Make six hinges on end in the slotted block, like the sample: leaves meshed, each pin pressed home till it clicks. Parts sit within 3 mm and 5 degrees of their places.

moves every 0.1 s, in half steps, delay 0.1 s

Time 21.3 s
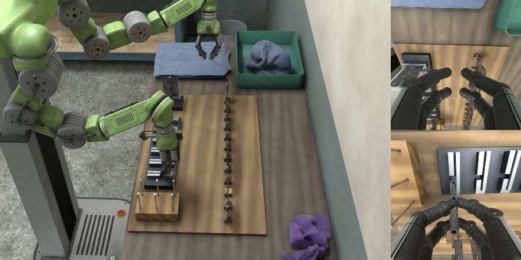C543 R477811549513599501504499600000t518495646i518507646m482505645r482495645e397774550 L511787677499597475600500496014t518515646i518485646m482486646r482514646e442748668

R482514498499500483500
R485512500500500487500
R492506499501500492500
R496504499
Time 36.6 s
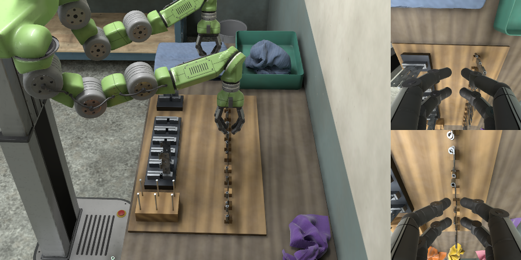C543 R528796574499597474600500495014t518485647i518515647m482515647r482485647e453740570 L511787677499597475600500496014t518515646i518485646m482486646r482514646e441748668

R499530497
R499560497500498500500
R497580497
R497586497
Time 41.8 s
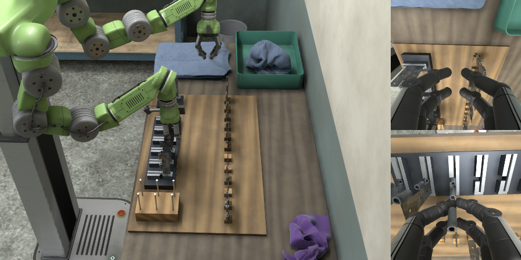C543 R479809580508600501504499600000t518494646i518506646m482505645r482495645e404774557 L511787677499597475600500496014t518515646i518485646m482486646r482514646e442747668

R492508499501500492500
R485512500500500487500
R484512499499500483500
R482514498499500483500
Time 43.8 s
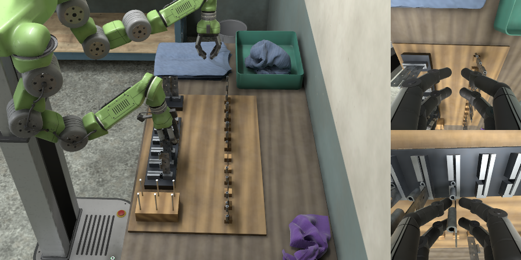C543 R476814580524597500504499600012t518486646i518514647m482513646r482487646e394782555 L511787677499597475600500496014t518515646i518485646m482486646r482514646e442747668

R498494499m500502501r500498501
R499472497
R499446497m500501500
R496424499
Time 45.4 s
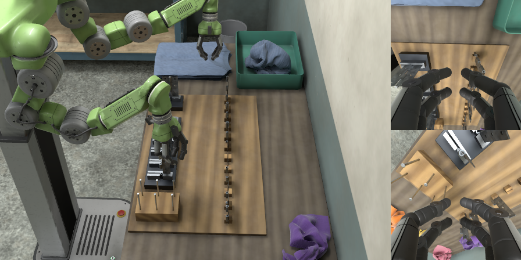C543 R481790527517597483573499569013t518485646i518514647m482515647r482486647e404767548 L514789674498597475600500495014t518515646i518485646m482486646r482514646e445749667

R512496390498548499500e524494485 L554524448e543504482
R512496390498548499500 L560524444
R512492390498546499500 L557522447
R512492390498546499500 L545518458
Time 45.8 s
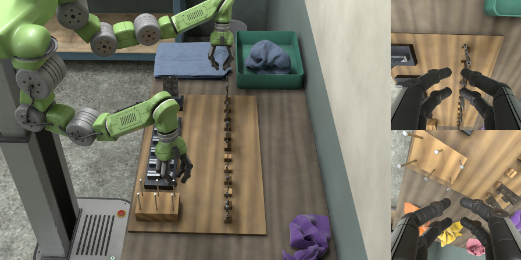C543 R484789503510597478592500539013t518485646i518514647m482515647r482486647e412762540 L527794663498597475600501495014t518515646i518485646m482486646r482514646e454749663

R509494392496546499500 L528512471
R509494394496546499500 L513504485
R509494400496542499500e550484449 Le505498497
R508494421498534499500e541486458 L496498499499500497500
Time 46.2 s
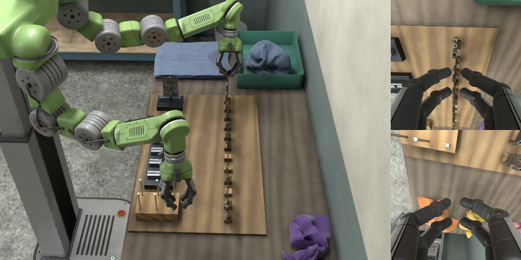C543 R486788480501597475600500507013t518485646i518514647m482515647r482486647e422758530 L532796659498597475600500495014t518515646i518485646m482486646r482514646e457749662

R506496447498524499500e528486471
R504496474e515494486
R500498494
R497498501498500499500
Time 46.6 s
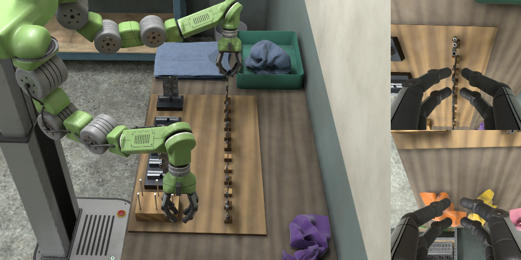C543 R487788473498597475600501496013t518485646i518514647m482515647r482486647e426756526 L532796659499597474600500495014t518515646i518485646m482486646r482514646e457749662

L497498503
L497504501
L497528501
L497554501
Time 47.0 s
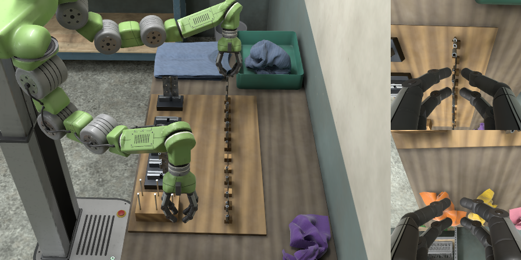C543 R487788473498597474600500496013t518485646i518514647m482515647r482486647e426756526 L532799659499597474600500495014t518515646i518485646m482486646r482514646e457751662

L497576503
L497586501
L497576501500498500500
L497552501
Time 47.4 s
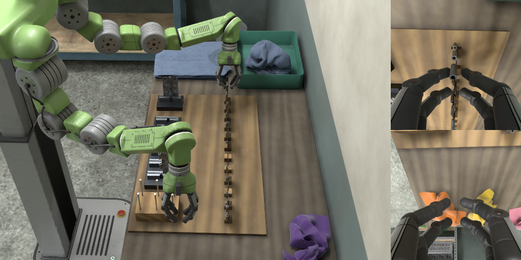C543 R487788473499597474600500496013t518485646i518514647m482515647r482486647e426756526 L532816659498597474600501496014t518515646i518485646m482486646r482514646e456758662

L496526501
hold
hold
hold
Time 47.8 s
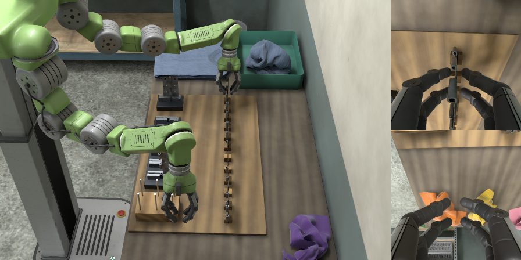C543 R487788473499597474600500496013t518485646i518514647m482515647r482486647e426756526 L532819659499597474600500496014t518515646i518485646m482486646r482514646e456760662

hold
hold
L499500502
hold
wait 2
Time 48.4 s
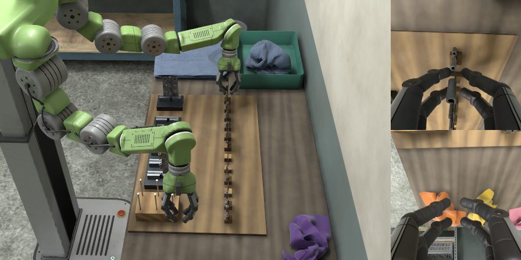C543 R487788473499597474600500496013t518485646i518514647m482515647r482486647e426756526 L532819660499597474600500496014t518515646i518485646m482486646r482514646e456759662

L497498501t500495500i500504500m500504500r500496500
hold
Lt500495500i500504500m500505500r500495500
Lt500495500i500504500m500505500r500495500
Lt500495500i500504500m500505500r500495500
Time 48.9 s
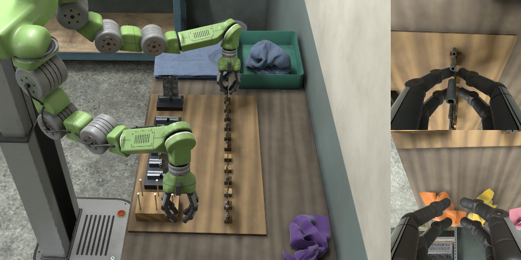C543 R487788473499597474600500496013t518485646i518514647m482515647r482486647e426756526 L532819660499597474600500496003t518509647i518490646m482491647r482509647e456759662

Lt500495500i500504500m500505500r500495500
Lt500499500i500502500
Lt500495497i500509496m500508496r500492496
L496484501t500489493i500518490m500517490r500483490
L496458501t500484491i500524487m500523486r500477486
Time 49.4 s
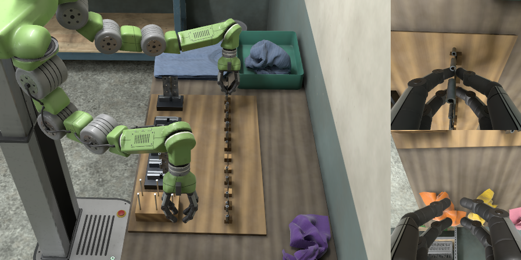C543 R487788473499597474600500496013t518485646i518514647m482515647r482486647e426756526 L532819660499597474600500496000t518506646i518492646m482494646r482506646e456759662

L497430501i500522488
L497410501
L488412486500492500500
L473432460499474502500
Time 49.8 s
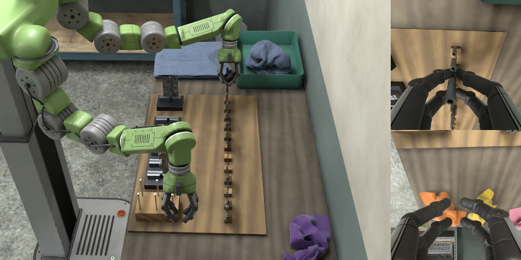C543 R487788473498597474600500496013t518485646i518514647m482515647r482486647e426756526 L532806660499597474600500496000t518505646i518493646m482495646r482505646e456755662

L458460434501456503500
L446486418503444503500
L441502408501438503500
L442508406501436504500
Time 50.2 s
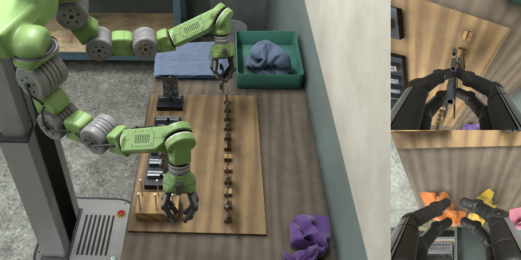C543 R487788473498597474600501496013t518485646i518514647m482515647r482486647e426756526 L525797648506597477597500525000t518505646i518493646m482495646r482505646e447761655

L441510408501436504500
L443510408501438504500
L444508406501438503500
L443508408501436503500e455524456
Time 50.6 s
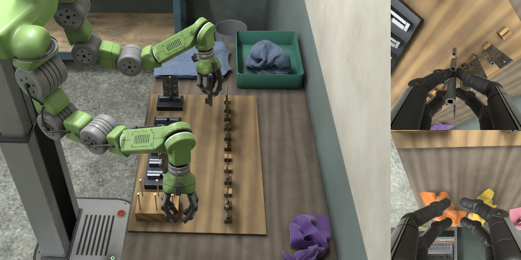C543 R487788473498597474600500496013t518485646i518514647m482515647r482486647e426756526 L511799625515597484571501571000t518505646i518493646m482495646r482505646e432774643

L441508408501436504500e459514458
L443506408501438504500e467506458
L441508414501442503500e472502464
L438510426501448504500
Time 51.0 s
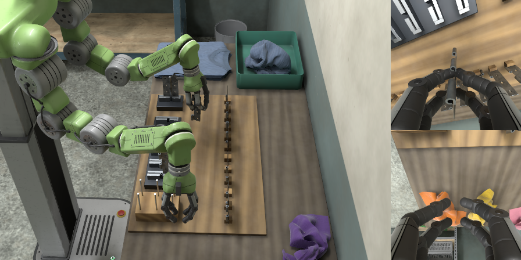C543 R487788473498597474600501496013t518485646i518514647m482515647r482486647e426755526 L501800608519598492536501593000t518505646i518493646m482495646r482505646e426777636

L432516445501460509500
L428518469501474511500
L432518489501488511500
L443516501499496510500
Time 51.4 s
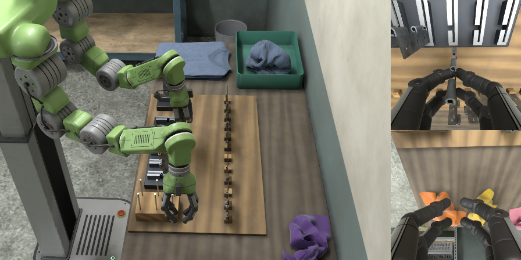C543 R487788473498597474600501496013t518485646i518514647m482515647r482486647e426755526 L485804595515599500505500600000t518505646i518493646m482495646r482505646e416778632

L461512504499500508500
L482506503
hold
hold
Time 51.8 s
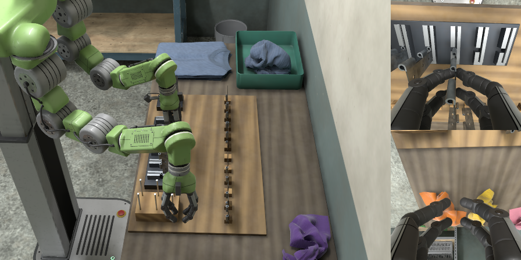C543 R487788473499597474600500496013t518485646i518514647m482515647r482486647e426755526 L478806595511599500504500600000t518505646i518493646m482495646r482505646e413778633

Le486464510
hold
R497496503 Le486466510
L496498505
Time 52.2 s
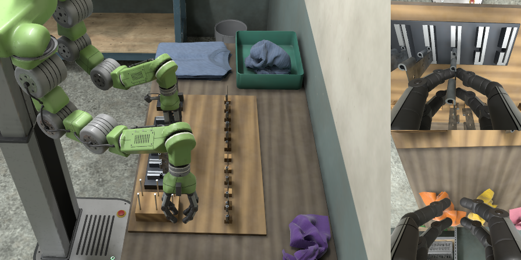C543 R487788473499597474600500496013t518485646i518514647m482515647r482486647e426755526 L478807595510599500505500600000t518505646i518493646m482495646r482505646e414778633

hold
hold
hold
L497504503497500501500
L497508503
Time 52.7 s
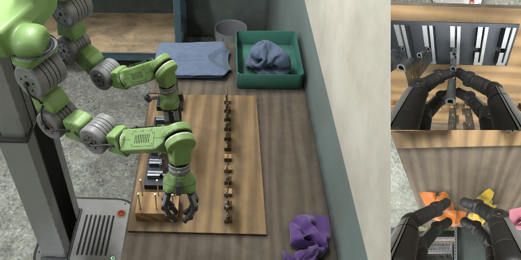C543 R487788473499597474600500496013t518485646i518514647m482515647r482486647e426755526 L478807595510600499505500600000t518505646i518493646m482495646r482505646e413778633

L499510504497500501500
L501508503e503500499
L504504501e503496497
L506504502e505496497
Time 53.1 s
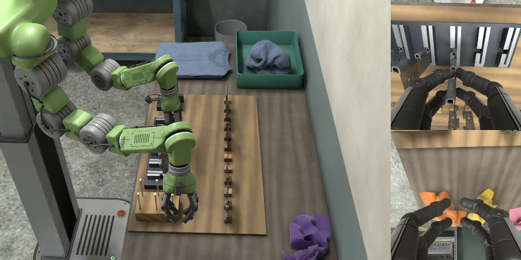C543 R487788473499597474600500496013t518485646i518514647m482515647r482486647e426755526 L479809595509600498505501600000t518505646i518493646m482495646r482505646e413779634

L501506503499500496500e498504499
L495510503501500492500e486512506
L487514502500500487500
L482512503499500483500
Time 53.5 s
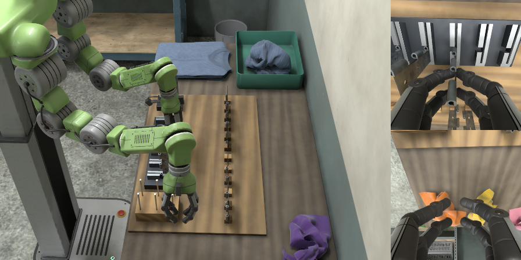C543 R487788473498597474600500496013t518485646i518514647m482515647r482486647e426755526 L479811595514599498505501600000t518505646i518493646m482495646r482505646e411782635

L482512503499500483500
L484510503499500485500
L491508503
hold
